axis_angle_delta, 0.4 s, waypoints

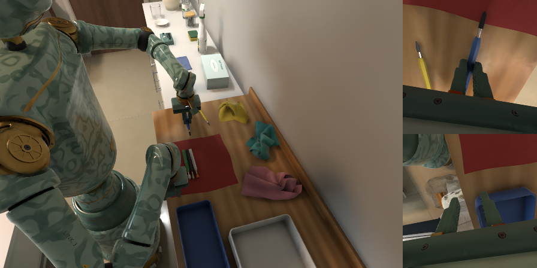R 333 -213 79, -1 1 -100, 100 4 -1, 35. L 438 127 52, -1 1 -100, -100 -1 1, 12. Base. Camera 371 -551 767, 12 63 -77, 98 -20 -1

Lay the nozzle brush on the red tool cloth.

right position: 0.0 0.0 0.0
left position: -2.5 -13.9 0.0; rotation: 0.23 -0.42 0.88 0.6; gripper: 0.0
base: 0.0 0.0 0.0
